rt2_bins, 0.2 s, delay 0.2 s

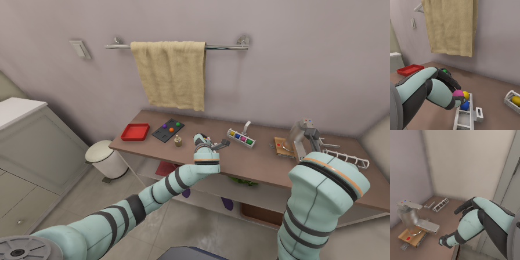R 458 -235 186, 70 0 -71, -1 -100 -1, 40, tips 12 3 105, 13 75 105, 5 36 62. L 561 102 76, 67 -24 -70, -48 -86 -16, 16, tips 14 -24 104, 18 -51 105, 3 -55 105. Base. Camera 186 25 521, 67 23 -70, 27 -96 -6

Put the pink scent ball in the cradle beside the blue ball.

0 128 128 128 128 128 128 129 128 128 128 128 128 128 128 128 128 127 127 117 128 128 128 250 128 128 128 128 128 128 128 128 128 128 128 128
